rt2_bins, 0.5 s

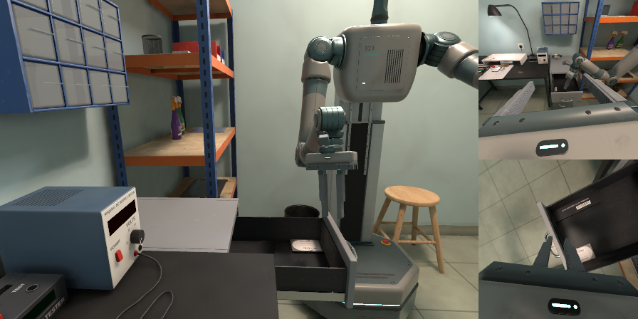R 588 -285 752, 27 2 -96, -52 -84 -17, 31. L 666 72 1103, -3 -95 -32, -99 -1 12, 128. Camera 1278 -481 1076, -97 -8 -24, -8 100 -2

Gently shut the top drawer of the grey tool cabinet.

0 111 164 116 82 128 183 194 128 128 128 128 128 128 0
